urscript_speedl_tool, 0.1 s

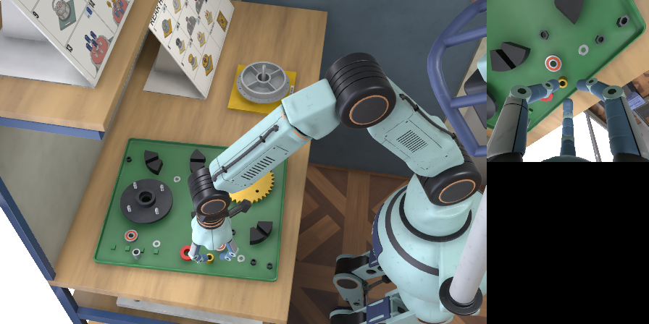R -56 1193 622, 0 100 0, 10 0 -99, 32, tips 0 -24 147, 21 12 147, -21 12 147. Base. Camera 1255, 1 81 59, 100 -1 0

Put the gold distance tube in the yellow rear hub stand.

speedl(in_tool([-0.024, -0.029, 0.000, 0.00, 0.00, -0.40]), a=5)
rq_move(197)
set_thumb([0.000, 0.000, 0.000])
set_index([0.000, 0.000, 0.000])
set_middle([0.000, 0.000, 0.000])
set_base([0.000, 0.000, 0.00])
